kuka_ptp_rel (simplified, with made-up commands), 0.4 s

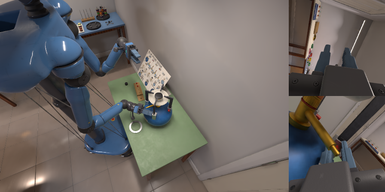R joints -26 -24 99 -95 -73 56, 400 -298 183, 69 -73 0, -46 -44 77, 21. L joints -17 9 134 71 -74 62, 406 -98 533, 13 -99 2, 12 4 99, 29. Torso joints 705. Base. Camera 196 -726 1046, 21 56 -80, 91 -40 -4

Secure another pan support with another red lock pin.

R: PTP_REL {A1 -5.99, A2 -0.91, A3 1.01, A4 2.40, A5 -5.56, A6 -0.57}
L: PTP_REL {A1 -0.05, A2 0.03, A3 -0.04, A4 -0.05, A5 0.02, A6 0.00}
